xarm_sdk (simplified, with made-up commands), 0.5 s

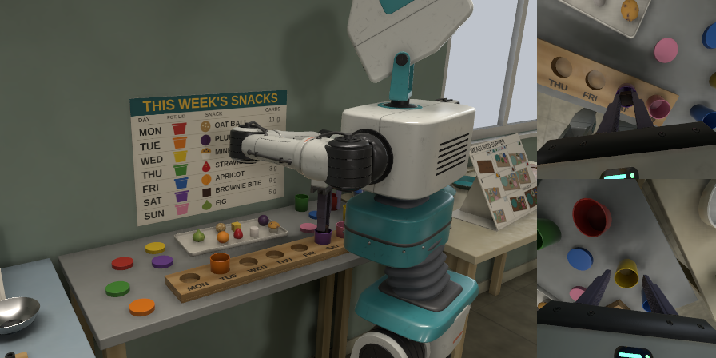R 383 -346 52, -12 21 -97, -87 -50 0, 72. L 322 -91 78, 0 0 -100, 26 -96 0, 26. Base. Camera -425 1019 633, 63 -72 -30, -75 -66 2
right.set_servo_cartesian([383.0, -346.2, 51.5, -180.0, 13.8, -59.9])
right.set_gripper_position(480)
left.set_servo_cartesian([322.0, -90.8, 78.5, -180.0, 0.0, 15.2])
left.set_gripper_position(172)
base.move(0.0, 0.0, 0.0)

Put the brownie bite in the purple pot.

right.set_servo_cartesian([382.9, -346.2, 46.2, -179.8, 13.7, -59.9])
right.set_gripper_position(314)
left.set_servo_cartesian([321.9, -90.9, 73.8, -180.1, 0.0, 15.2])
left.set_gripper_position(259)
